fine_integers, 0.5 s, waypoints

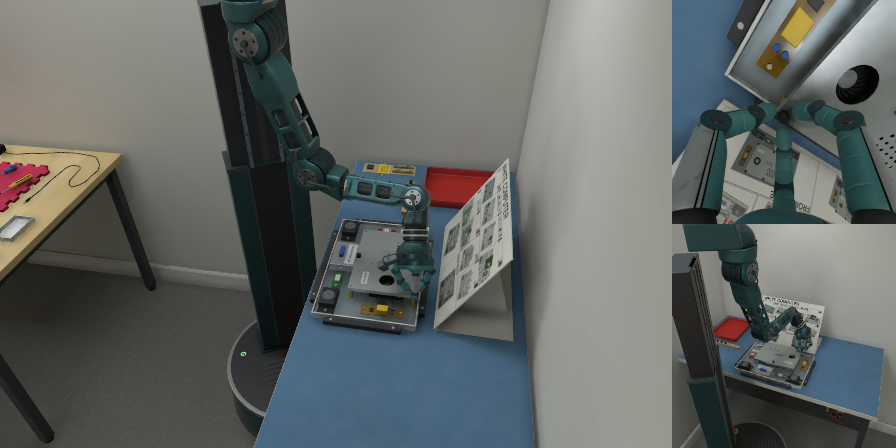R 386 261 71, 0 0 -100, -93 37 0, 22, tips 0 -19 152, 17 10 152, -17 10 152. Base. Camera 1258 -176 1043, -76 21 -62, 30 95 -5
38563,26092,7055,-17662,25940,-38,2200,0,-1946,15203,1678,969,15209,-1650,953,15189,0,0,0

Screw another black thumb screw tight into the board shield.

38570,26101,8458,-17664,25940,-38,2301,0,-1920,15206,1697,964,15225,-1706,954,15206,2,0,-1
